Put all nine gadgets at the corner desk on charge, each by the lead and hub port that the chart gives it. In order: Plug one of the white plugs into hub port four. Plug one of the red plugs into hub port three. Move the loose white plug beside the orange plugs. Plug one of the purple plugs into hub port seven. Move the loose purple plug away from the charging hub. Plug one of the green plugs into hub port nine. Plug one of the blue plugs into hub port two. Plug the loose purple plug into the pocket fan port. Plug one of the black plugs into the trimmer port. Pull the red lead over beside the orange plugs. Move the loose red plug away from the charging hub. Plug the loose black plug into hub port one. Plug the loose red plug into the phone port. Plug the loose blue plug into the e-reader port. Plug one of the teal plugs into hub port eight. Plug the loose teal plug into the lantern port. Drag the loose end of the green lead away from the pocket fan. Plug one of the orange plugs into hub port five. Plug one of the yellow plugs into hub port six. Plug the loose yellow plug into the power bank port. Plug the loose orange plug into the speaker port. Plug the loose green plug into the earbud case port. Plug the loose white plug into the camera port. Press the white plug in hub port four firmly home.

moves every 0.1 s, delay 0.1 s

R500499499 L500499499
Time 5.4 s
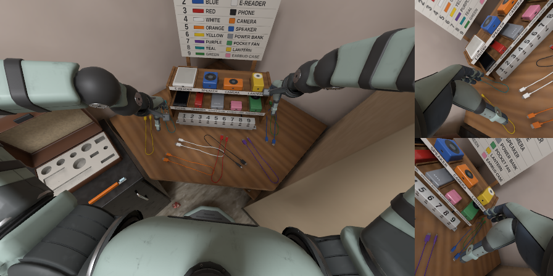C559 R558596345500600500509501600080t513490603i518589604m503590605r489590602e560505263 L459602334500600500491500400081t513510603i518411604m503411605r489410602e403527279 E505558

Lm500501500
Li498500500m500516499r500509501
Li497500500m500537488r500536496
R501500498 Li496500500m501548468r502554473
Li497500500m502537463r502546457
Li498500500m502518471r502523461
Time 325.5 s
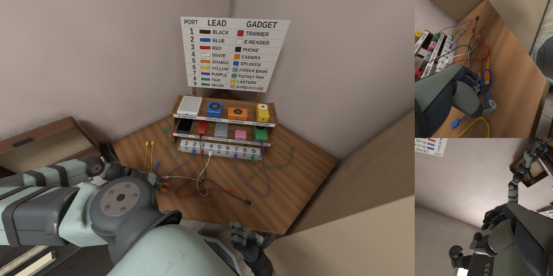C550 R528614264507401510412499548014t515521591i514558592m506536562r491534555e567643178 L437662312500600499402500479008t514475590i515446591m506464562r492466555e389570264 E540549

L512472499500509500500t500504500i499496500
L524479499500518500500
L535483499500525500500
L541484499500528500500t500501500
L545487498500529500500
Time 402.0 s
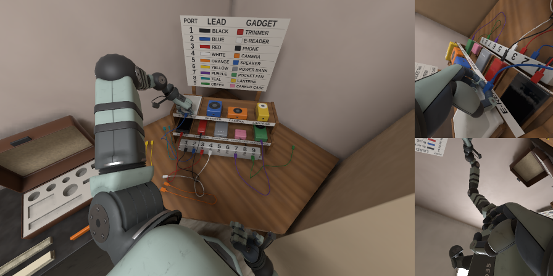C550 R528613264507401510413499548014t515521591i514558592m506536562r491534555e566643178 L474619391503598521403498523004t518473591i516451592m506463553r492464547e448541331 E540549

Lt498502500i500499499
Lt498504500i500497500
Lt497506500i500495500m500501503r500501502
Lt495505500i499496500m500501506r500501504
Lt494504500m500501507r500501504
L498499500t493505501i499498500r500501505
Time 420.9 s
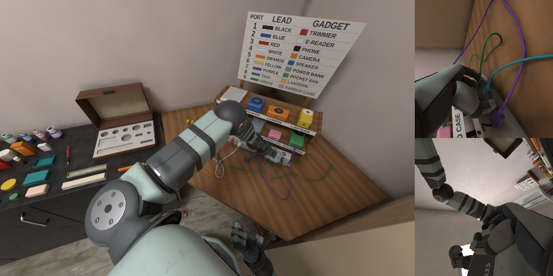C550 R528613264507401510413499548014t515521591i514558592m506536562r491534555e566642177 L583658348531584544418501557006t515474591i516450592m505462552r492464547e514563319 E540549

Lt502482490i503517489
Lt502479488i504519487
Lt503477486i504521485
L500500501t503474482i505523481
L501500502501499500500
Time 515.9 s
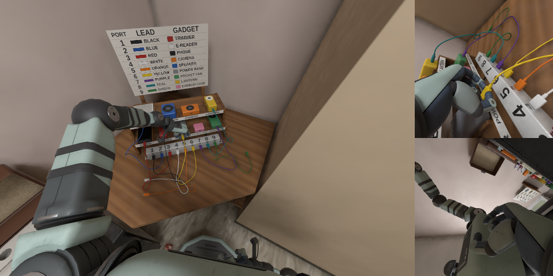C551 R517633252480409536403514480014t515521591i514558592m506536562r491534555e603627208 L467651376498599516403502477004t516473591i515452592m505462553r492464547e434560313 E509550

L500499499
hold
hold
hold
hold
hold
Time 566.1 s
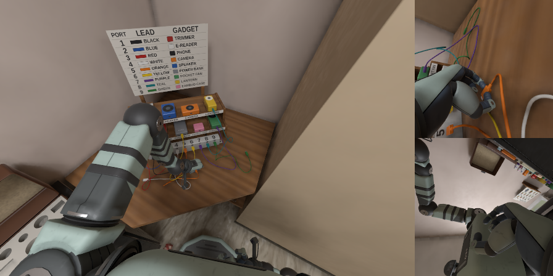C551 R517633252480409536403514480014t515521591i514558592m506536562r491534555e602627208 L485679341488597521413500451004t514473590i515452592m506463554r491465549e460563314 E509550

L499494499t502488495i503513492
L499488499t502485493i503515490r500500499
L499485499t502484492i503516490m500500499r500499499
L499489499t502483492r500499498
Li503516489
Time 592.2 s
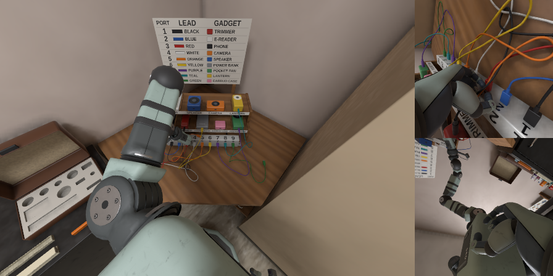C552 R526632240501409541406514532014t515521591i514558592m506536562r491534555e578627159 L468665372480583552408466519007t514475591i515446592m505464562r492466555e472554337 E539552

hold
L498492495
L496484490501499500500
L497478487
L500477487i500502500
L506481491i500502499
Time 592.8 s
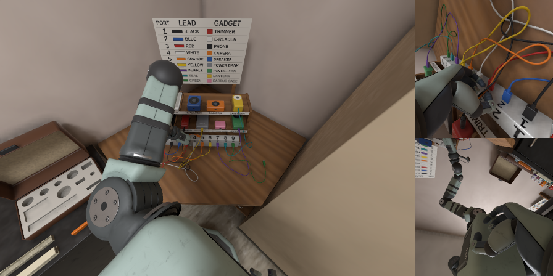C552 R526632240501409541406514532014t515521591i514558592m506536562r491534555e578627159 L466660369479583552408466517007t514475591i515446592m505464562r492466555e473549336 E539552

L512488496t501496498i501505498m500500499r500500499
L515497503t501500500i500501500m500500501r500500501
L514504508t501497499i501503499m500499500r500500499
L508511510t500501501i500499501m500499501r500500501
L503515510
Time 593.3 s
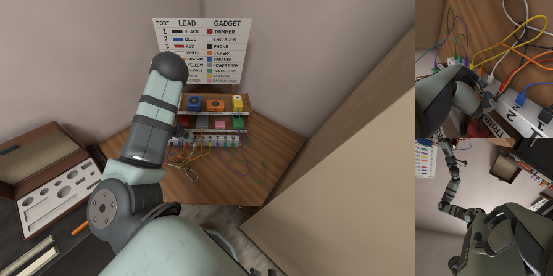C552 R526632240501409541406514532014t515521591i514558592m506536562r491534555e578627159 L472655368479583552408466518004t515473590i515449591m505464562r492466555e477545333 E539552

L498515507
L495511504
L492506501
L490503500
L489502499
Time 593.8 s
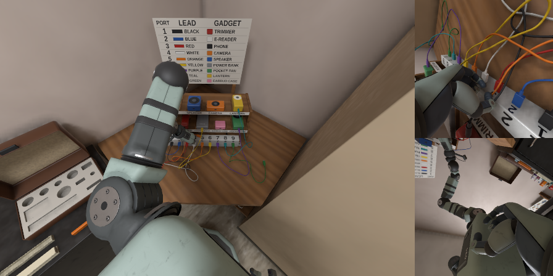C552 R526632240501409541406514532014t515521591i514558592m506536562r491534555e578627159 L471662372479583552408466517005t515473591i515448592m505463562r492466556e476551336 E539552

L491502499
L495505499
L498508499
hold
L500502499t500499500
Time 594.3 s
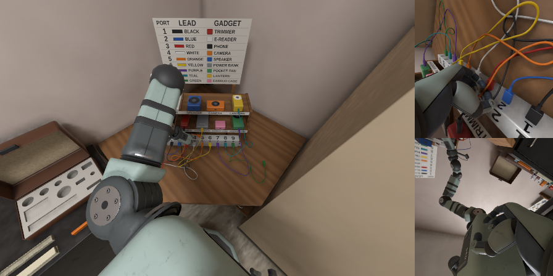C552 R526632240501409541406514532014t515521591i514558592m506536562r491534555e578627159 L468664372479583552408466517005t515473591i515448592m505463562r492466556e473554337 E539552

hold
hold
L499500499500501501500
Lt500499500i500502500
Lt500496500i500505500
hold
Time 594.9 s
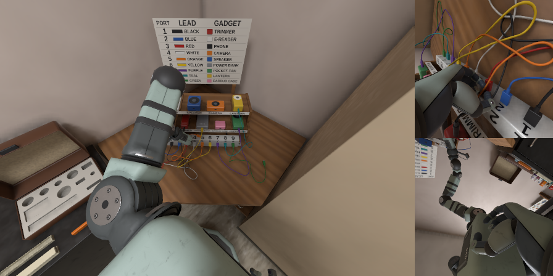C552 R526632240501409541406514532014t515521591i514558592m506536562r491534555e578627159 L468665372479583552408465518004t515472590i515448592m505463562r492466556e473554337 E539552

Lt500496500i500505500
Lt500497500i501505500
Lt500497500i501505499
Lt500497500i501505499
Lt500496500i501505499
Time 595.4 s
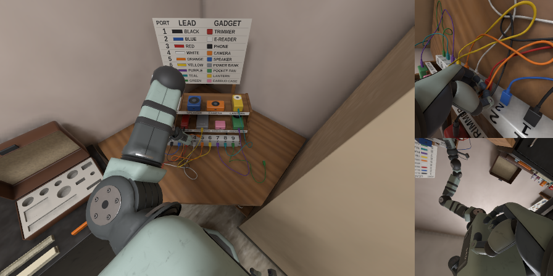C552 R526632240501409541406514532014t515521591i514558592m506536562r491534555e578627159 L468665372479583552408465518000t514468591i516455592m505463562r492466556e473554337 E539552

Li500505498
Lt500498498i500503498r500500499
Lt501493496i501507495m500500498r500500498
Lt502490494i503511493m500500497r500500497
Lt502489494i503511493
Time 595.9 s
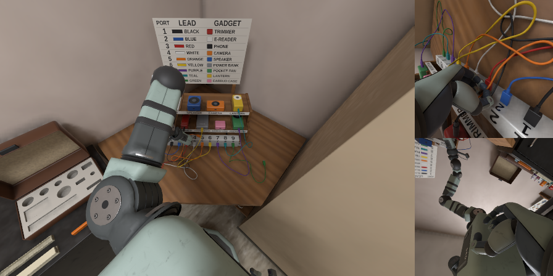C552 R526632240501409541406514532014t515521591i514558592m506536562r491534555e578627159 L468665372479583552408465518000t514467591i516456593m505463562r492466555e473554337 E539552

Lm500500497r500500498
Li502509494m500500497r500500498
Lr500500498
Lm500500497r500500498
L500499499r500500498
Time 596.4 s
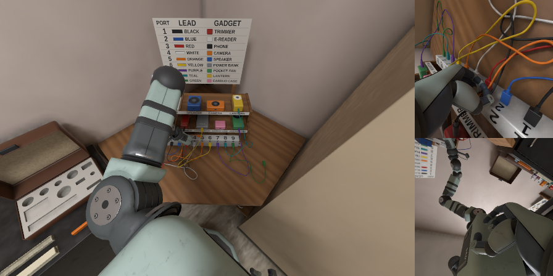C552 R526632240501409541406514532014t515521591i514558592m506536562r491534555e578627159 L468665372479583552408465518000t516466590i516458592m505463557r492466551e473554337 E539552

L502494497m500500498r500500498
L504488495m500500498r500499498
L506480493m500500498r500499498
L508475492
L509472492m500499499r500499498
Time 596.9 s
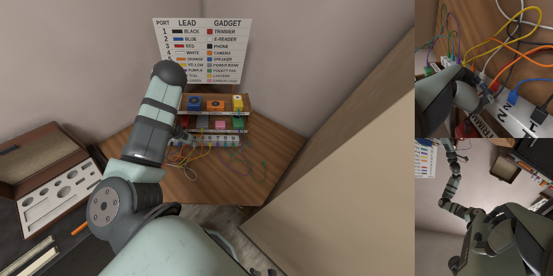C552 R526632240501409541406514532014t515521591i514558592m506536562r491534555e578627159 L470659370479583552408465518000t516466590i516458592m505463554r492465548e475550335 E539552

L508475493
L504484495r500499499
L501494498
Lr500499500
hold
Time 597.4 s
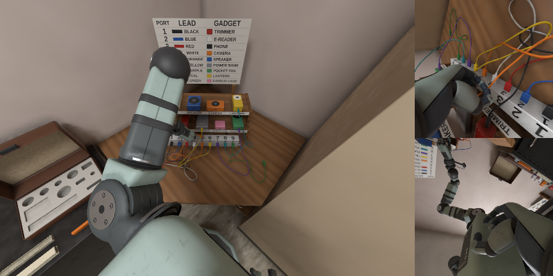C552 R526632240501409541406514532014t515521591i514558592m506536562r491534555e578627159 L472651368479583552408465518000t516466590i516458592m505462553r492464547e478541331 E539552

hold
hold
hold
L499487493499501498500
L499475487497502497500
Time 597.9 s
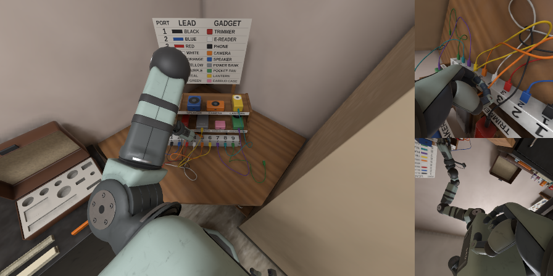C552 R526632240501409541406514532014t515521591i514558592m506536562r491534555e578627159 L472651368479583552408465519000t516466590i516458592m505462553r492464547e478541331 E539552

L501466481496502496500
L504464477496502496500
L508468472496503496500
L513474467495504497500
L518483465494504497500
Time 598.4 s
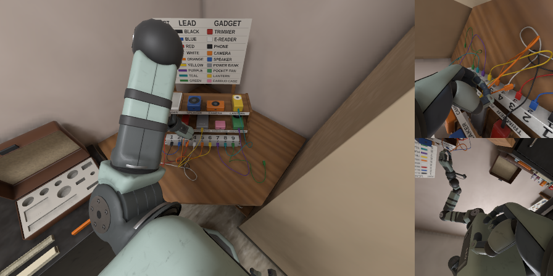C552 R526632240501409541406514532014t515521591i514558592m506536562r491534555e578627159 L475634356487587547407473525000t516466590i516458592m505462553r492464547e477528323 E539552

L522491464494504496500
L526498465495504496500e513496491
L529503468495504496500e517501494
L532508471494505496500
L534512474494505496500
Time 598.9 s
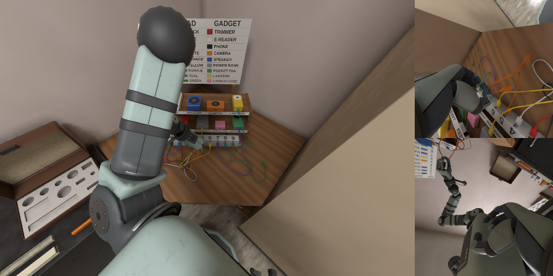C552 R527632241501409541406514532014t515521591i514558592m506536562r491534555e578627159 L488632339496592539408482534000t516466590i516458592m505462553r492464547e483523316 E539552

L533516478495505497500
L532518482495505497500
L527517487495504497500
L520514491496503497500
L511509495
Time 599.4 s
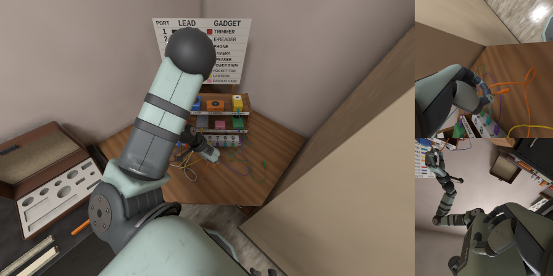C552 R526632240501409541406514532014t515521591i514558592m506536562r491534555e578627159 L505641329504596529410490543000t516466590i516458592m505462553r492464547e492529318 E539552

hold
hold
hold
L499499499
hold
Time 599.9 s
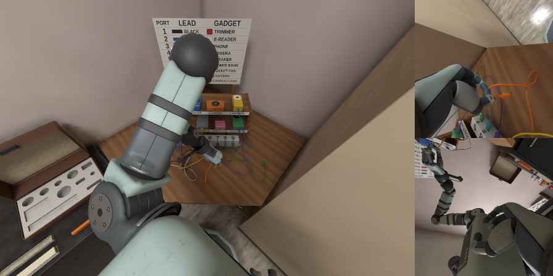C552 R526632240501409541406514532014t515521591i514558592m506536562r491534555e578627159 L507643328505596528411492544000t516466590i516458592m505462553r492464547e494532319 E539552

hold
hold
hold
L499511507499499500500
L499523514499497499500
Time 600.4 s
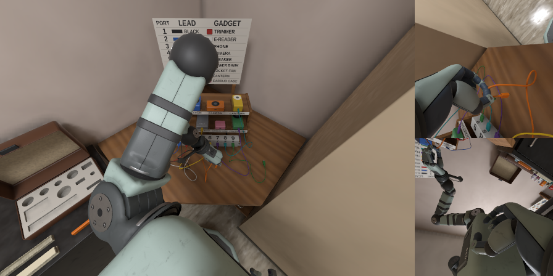C552 R526632240501409541406514532014t515521591i514558592m506536562r491534555e578627159 L507643328505596528411492544000t516466590i516458592m505462553r492464547e493532319 E539552

L499527515499497499500
L501524510499497499500
L508518496498497498500
L515514482499497498500e514516501
L518515474499497499500
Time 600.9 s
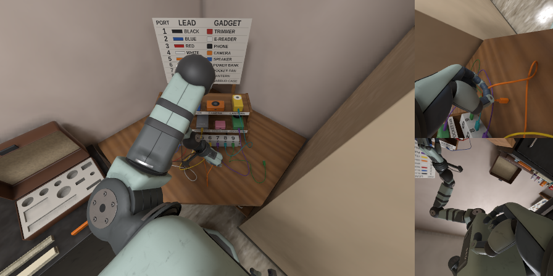C552 R526632240501409542406514532014t515521591i514558592m506536562r491534555e578627159 L510655331506596526408496539000t516466590i516458592m505462553r492464547e493543326 E539552

L518520472499497499500
L513524474499497499500
L507525476498498499500
L500526480498498498500
L496525485499497498500
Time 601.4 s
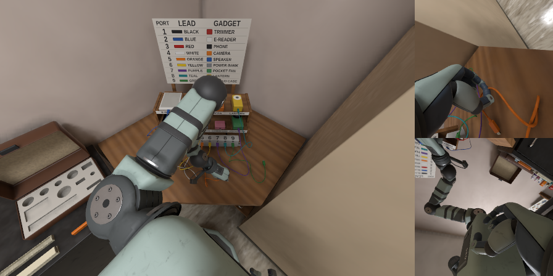C552 R526632240501409541406514532014t515521591i514558592m506536562r491534555e578627159 L517667318507597523406498535000t517466590i516458592m505462553r492464547e500555327 E539552

L496515491t499496497i501503496m500500501r500501502
L498505496t498506500i499493499m500500504r500502505
Lt498513501i498486500m500501505r500501506
Lt498514502i498485501m500501507r500501505
L499499500r500501504
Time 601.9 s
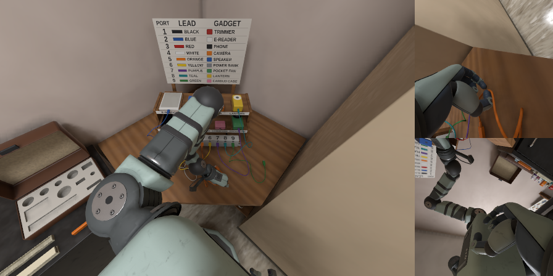C552 R526632240501409541406514532014t515521591i514558592m506536562r491534555e578627159 L516673315508597523405500533005t515473590i515449591m505463557r492465552e500564330 E539552

Lt499504500i499496500m500500504r500501503
Lm500500502
Li500501500
hold
hold
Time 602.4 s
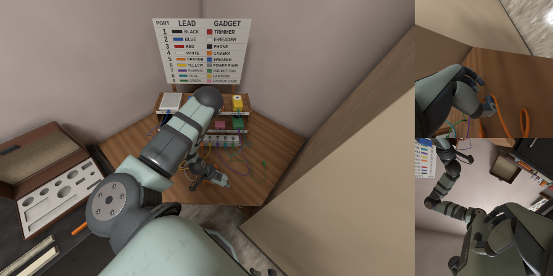C552 R526632240501409541406514532014t515521591i514558592m506536562r491534555e578627159 L516673315508597523405500533014t514479591i514442592m505463562r492466555e500564330 E539552

L499497500
L499493501
L499486503500498500500
L498479507500495500500
L495476517500490500500
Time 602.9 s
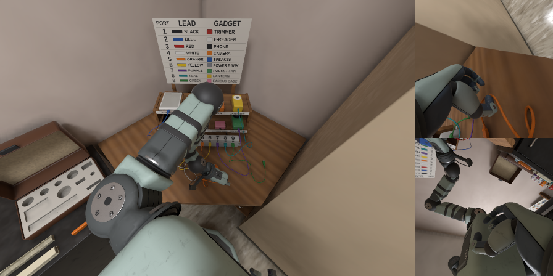C552 R526632240501409541406514532014t515521591i514558592m506536562r491534555e578627159 L516669316507597523405500531014t514479591i514442592m505463562r492466555e499561329 E539552

L493477527500484500500
L493484532500481500500
L493492532500482500500
L496497521500489500500
L498498508
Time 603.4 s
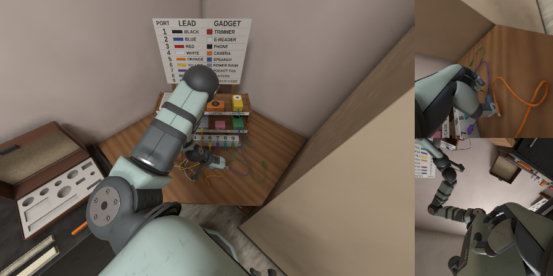C552 R526632240501409541406514532014t515521591i514558592m506536562r491534555e578627159 L512661330500597524400500503014t514479591i514442592m505463562r492466555e495550328 E539552

hold
hold
hold
hold
L499501499
hold
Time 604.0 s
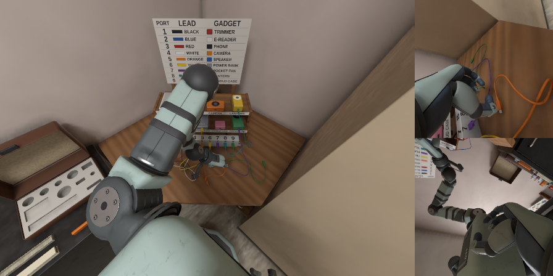C552 R526632240501409541406514532014t515521591i514558592m506536562r491534555e578627159 L512660331500597524400500502014t514479591i514442592m505463562r492466555e495549328 E539552

hold
hold
L499500503500491500500
L499501508500481500500
L498502510501474500500
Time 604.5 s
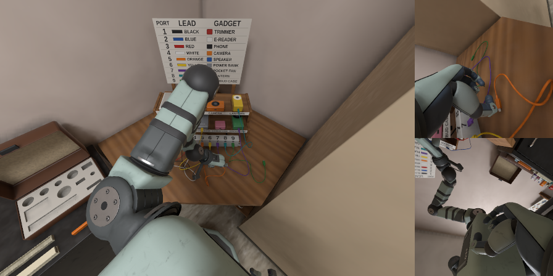C552 R526632240501409541406514532014t515521591i514558592m506536562r491534555e578627159 L512661332498597524400500493014t514479591i514442592m505463562r492466555e495549328 E539552

L498503511501471501500
L497504510500471501500
L497504510500472500500
L497505509501472500500
L497505510501472501500
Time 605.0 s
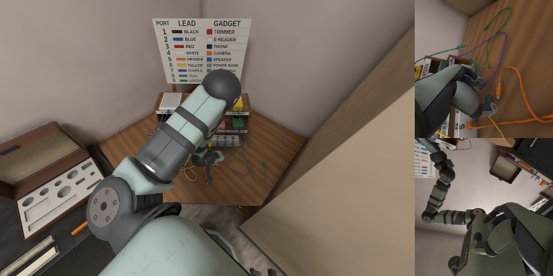C552 R526632240501409541406514532014t515521591i514558592m506536562r491534555e578627159 L511663338487597520416500446014t514479591i514442592m505463562r492466555e507548319 E539552

L498505509501472501500e517507484
L498506510501470500500e507509496
L497507509501472500500e504511501
L497506507501477500500e501510504
L498504504501484500500e498507506
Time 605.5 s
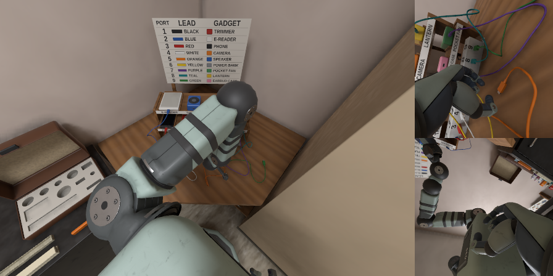C552 R526632240501409541406514532014t515521591i514558592m506536562r491534555e578627159 L511666342479597512452500412014t514479591i514442592m505463562r492466555e515551313 E539552

L499501501501492501500e498504504
hold
L499500500500500500500
hold
hold
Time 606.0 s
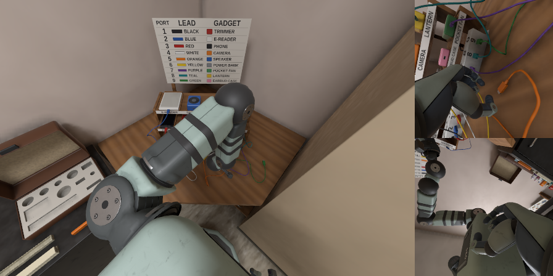C552 R526632240501409541406514532014t515521591i514558592m506536562r491534555e578626159 L510667342477597510461500408014t514479591i514442592m505463562r492466555e514552314 E539552

L504511500500502500500
L509522500499504500500
L507524500
L502519500
L499514499
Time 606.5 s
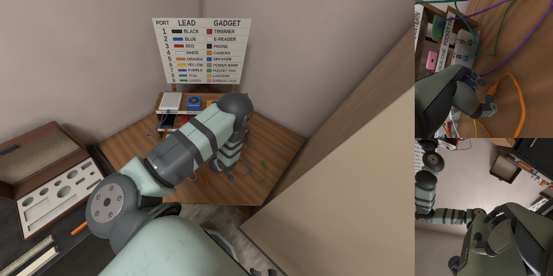C552 R526632240501409541406514532014t515521591i514558592m506536562r491534555e577626159 L513675343478597510458499409014t514479591i514442592m505463562r492466555e515559315 E539552

L499509499t501498500i500502500
Lt501495500i501505500
L499501499
Li500505500
Lt500498500i500505500
